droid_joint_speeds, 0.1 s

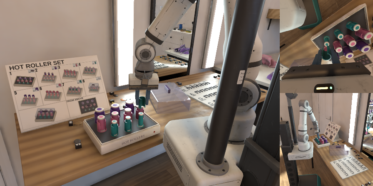R joints -60 7 140 -19 31 -96, 257 271 162, 17 -3 -98, 14 99 0, 28. Torso joints 489. Base. Camera -446 467 533, 88 -23 -41, -24 -97 3

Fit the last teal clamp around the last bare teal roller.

[-0.02, 0.02, -0.01, 0.01, -0.01, 0.00, 0.82, 0.000, 0.000, 0.000, 0.00]
